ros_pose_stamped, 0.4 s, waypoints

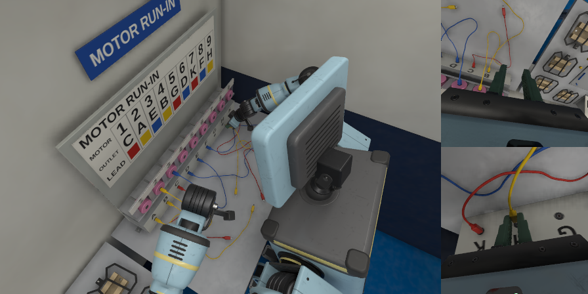R 571 -405 864, 50 0 -86, 0 100 0, 12. L 362 204 1144, 10 2 -100, -15 99 0, 30. Base. Camera 186 370 1910, 28 -49 -83, -87 -49 -1
right_pose: {position: {x: 0.5710, y: -0.4048, z: 0.8638}, orientation: {x: 0.000, y: 0.966, z: -0.001, w: 0.260}}
right_gripper: {position: 0.0118}
left_pose: {position: {x: 0.3622, y: 0.2036, z: 1.1439}, orientation: {x: -0.073, y: 0.996, z: 0.005, w: 0.048}}
left_gripper: {position: 0.0299}
base: {forward: 0.0000, left: 0.0000, turn_left: 0.000}

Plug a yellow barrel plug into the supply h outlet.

right_pose: {position: {x: 0.5701, y: -0.4038, z: 0.8640}, orientation: {x: -0.001, y: 0.966, z: -0.001, w: 0.260}}
right_gripper: {position: 0.0000}
left_pose: {position: {x: 0.3623, y: 0.2031, z: 1.1437}, orientation: {x: -0.073, y: 0.996, z: 0.004, w: 0.050}}
base: {forward: 0.0001, left: -0.0001, turn_left: 0.000}
